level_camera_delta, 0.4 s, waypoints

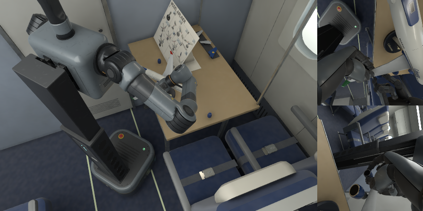R -87 969 692, -48 83 29, -68 -15 -71, 2, tips 17 39 120, 26 71 124, 6 45 64, -14 43 56. L -140 957 720, 82 17 -55, 18 -98 -3, 0, tips 15 -42 123, 24 -54 125, 6 -55 124, -14 -43 56. Base. Camera 1939, -5 84 55, 100 6 0

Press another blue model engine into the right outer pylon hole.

R501499499501501501498t508541472i495442463m500500500r500499501 L501500499500501498501t512449460i497532481m500527481r500500500 B500500500
